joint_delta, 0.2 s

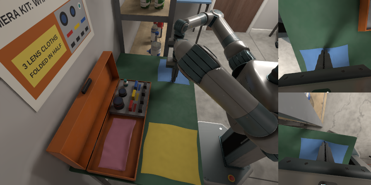R joints 127 76 -114 126 -77 95 -42, 432 -425 817, 0 -1 -100, -100 0 0, 3. L joints 125 -12 -110 94 -54 61 2, 434 -210 816, 0 -6 -100, 100 0 0, 2. Torso joints 461. Base. Camera 535 512 1503, 12 -64 -76, -99 -16 -2

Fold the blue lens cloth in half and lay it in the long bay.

R514494514491520520499501 L511506514494511518494501 B500500500
